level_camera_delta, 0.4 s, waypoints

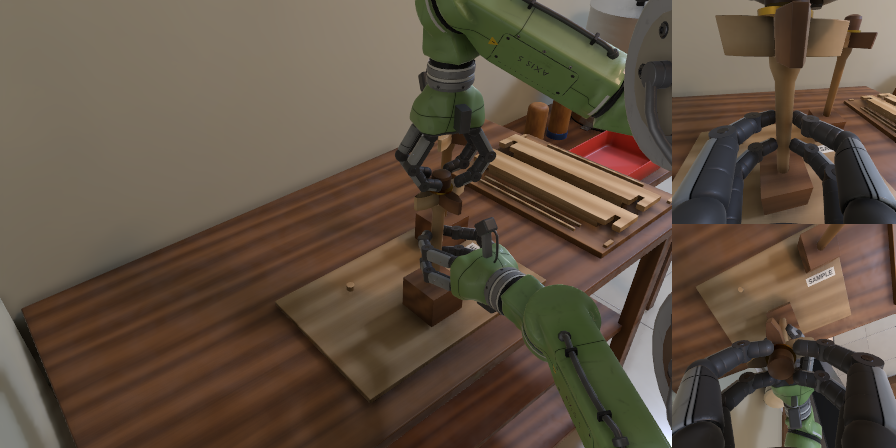R 131 433 680, 0 100 0, 97 0 26, 18, tips 19 -17 131, 18 17 130, -18 17 130, -18 -17 130. L 131 540 673, -41 21 89, 91 0 42, 12, tips 19 13 146, 18 -14 146, -18 -14 146, -18 14 146. Base. Camera 1466, -3 59 81, 100 5 0

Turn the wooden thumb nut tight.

R500500499500502500489t500506500i500495500m500495500r500500501 L500500500500500500488t500489495i500512495m500511496r500490497 B500500500
